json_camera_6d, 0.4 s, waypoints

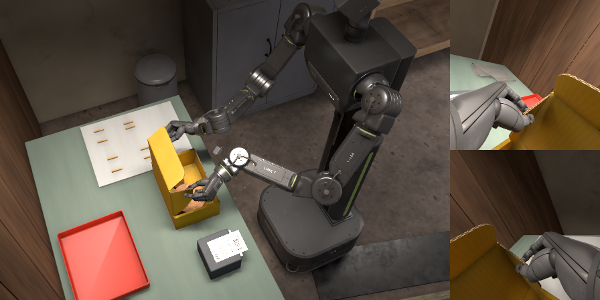R -208 -29 1663, -67 74 -9, -70 -59 40, 0, tips 14 33 103, 14 46 105, 6 37 54, -8 33 49, -17 33 44. L -122 138 1549, -94 21 27, -2 -81 58, 0, tips 14 -33 104, 14 -45 105, 5 -37 53, -8 -34 48, -18 -34 44. Base. Camera 1547, 3 -58 -82
{"right": {"position": [-0.208, -0.029, 1.663], "rotation": [-0.238, -0.329, -0.914, -0.704, -0.590, 0.396], "gripper": 0.000, "thumb": [0.014, 0.033, 0.103], "index": [0.014, 0.046, 0.105], "middle": [0.006, 0.037, 0.054], "ring": [-0.008, 0.033, 0.049], "little": [-0.017, 0.033, 0.044]}, "left": {"position": [-0.122, 0.138, 1.549], "rotation": [-0.341, -0.539, -0.770, -0.020, -0.815, 0.580], "gripper": 0.000, "thumb": [0.014, -0.033, 0.104], "index": [0.014, -0.045, 0.105], "middle": [0.005, -0.037, 0.053], "ring": [-0.008, -0.034, 0.048], "little": [-0.018, -0.034, 0.044]}, "base": [0.000, 0.000, 0.000]}

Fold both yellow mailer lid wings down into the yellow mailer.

{"right": {"position": [-0.206, -0.024, 1.660], "rotation": [-0.236, -0.341, -0.910, -0.693, -0.598, 0.404], "gripper": 0.000, "thumb": [0.013, 0.043, 0.100], "index": [0.016, 0.035, 0.100], "middle": [0.006, 0.038, 0.053], "ring": [-0.009, 0.035, 0.047], "little": [-0.018, 0.035, 0.043]}, "left": {"position": [-0.124, 0.134, 1.552], "rotation": [-0.330, -0.535, -0.777, -0.037, -0.816, 0.577], "gripper": 0.000, "thumb": [0.015, -0.042, 0.100], "index": [0.016, -0.033, 0.100], "middle": [0.005, -0.037, 0.053], "ring": [-0.008, -0.035, 0.047], "little": [-0.018, -0.034, 0.043]}, "base": [0.000, 0.000, 0.000]}
